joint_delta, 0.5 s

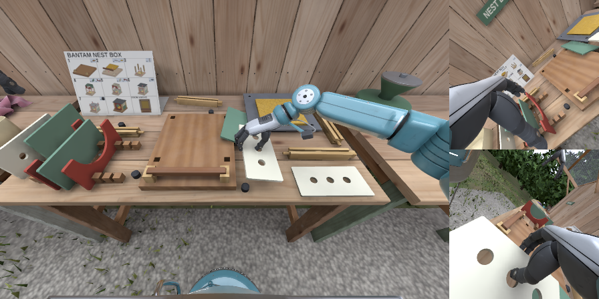R joints 89 38 -89 84 124 -54 -61, 518 -85 101, 1 20 -98, -2 98 20, 40, tips 15 19 125, 24 74 126, 6 74 125. L joints 37 99 13 120 100 -89 32, 372 399 358, 0 0 -100, -100 0 0, 96, tips 15 12 123, 23 -106 124, 6 -106 125. Torso joints 289. Base. Head 0 48. Camera 154 0 493, 67 0 -74, 0 -100 0

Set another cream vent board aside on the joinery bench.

R508514407528407531555485t501522495i499488497m499489497 L499502501499502500499500 T499 B500500500
